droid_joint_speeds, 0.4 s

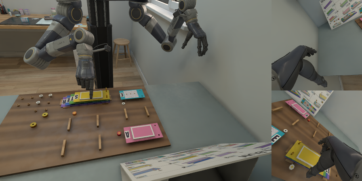R joints 60 50 -83 123 22 -99 57, 442 -216 885, 0 -2 -100, 96 -27 1, 72, tips 15 -13 123, 15 105 124, 6 44 76, -10 40 66, -21 39 59. L joints 48 58 -30 106 38 -111 13, 495 337 1033, 4 1 -100, -99 -10 -4, 96, tips 15 12 123, 21 -106 124, 4 -106 125, -13 -107 122, -28 -104 102. Torso joints 527. Base. Camera 1000 -305 1311, -67 41 -62, 47 88 8

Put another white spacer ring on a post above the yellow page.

[0.18, -0.06, -0.01, 0.05, -0.04, -0.04, 0.03, 0.51, 0.000, 0.040, -0.001, -0.001, -0.052, -0.017, 0.000, 0.000, 0.000, 0.000, 0.000, 0.000, 0.000, 0.000, 0.000, 0.00, 0.00, 0.00, 0.00, 0.00, 0.00, 0.00, 0.00, 0.000, 0.000, 0.000, 0.000, 0.000, 0.000, 0.000, 0.000, 0.000, 0.000, 0.000, 0.000, 0.000, 0.000, 0.000, 0.000, 0.000, 0.000, 0.000]
